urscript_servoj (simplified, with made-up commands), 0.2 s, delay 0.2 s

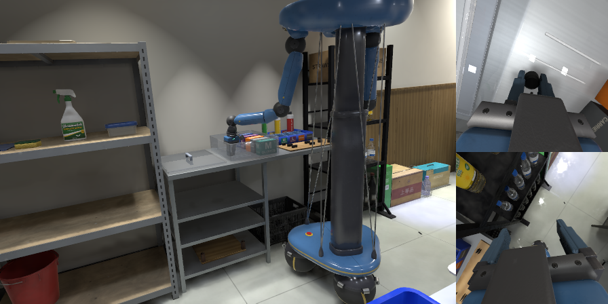R joints 30 1 128 0 -103 0, 433 -419 1055, 37 -21 -91, -50 -87 0, 94. L joints 68 8 78 6 -78 -35, 266 609 820, 14 9 -99, 54 -84 0, 29. Torso joints 788. Base. Camera -1512 728 1234, 97 -5 -22, -7 -99 -7
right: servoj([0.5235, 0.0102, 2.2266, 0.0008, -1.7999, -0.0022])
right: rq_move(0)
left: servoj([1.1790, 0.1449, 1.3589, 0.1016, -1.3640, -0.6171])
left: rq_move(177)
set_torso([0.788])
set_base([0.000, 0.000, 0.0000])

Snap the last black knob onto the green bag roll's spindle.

right: servoj([0.5234, 0.0111, 2.2250, 0.0007, -1.7995, -0.0022])
left: servoj([1.1415, 0.0963, 1.5855, 0.0960, -1.5363, -0.5794])
left: rq_move(255)
